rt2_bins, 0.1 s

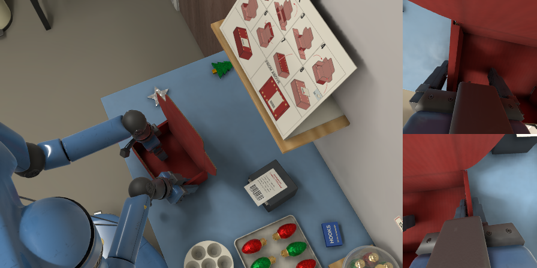R 436 -113 36, 64 -21 -74, -15 -98 15, 18. L 453 84 16, 17 -5 -98, -16 -99 3, 93. Base. Camera 148 -522 1479, 28 32 -90, 71 -70 -3

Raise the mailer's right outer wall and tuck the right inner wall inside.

0 128 127 125 128 128 128 166 128 128 128 128 128 128 1 128 128 128
